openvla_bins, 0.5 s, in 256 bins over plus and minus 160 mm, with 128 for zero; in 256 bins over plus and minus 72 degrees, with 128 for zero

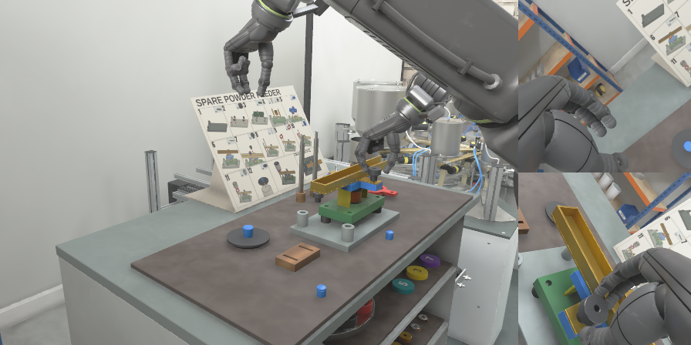R 244 -11 905, -4 95 30, -97 -10 20, 28, tips 14 19 104, 19 61 106, 5 58 105, -9 36 47, -19 35 43. L -12 -142 737, 0 96 29, 75 19 -64, 25, tips 13 -21 105, 20 -58 105, 5 -58 105, -8 -34 56, -18 -33 50. Base. Camera 397, 0 -96 -29

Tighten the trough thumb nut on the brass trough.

126 127 128 128 45 103 96 127 129 128 129 127 127 128 129 128 128 127 132 128 127 132 128 128 128 128 128 128 79 128 128 128 128 128 128 128 128 128 128 128 128 128 128 128 128 128 128
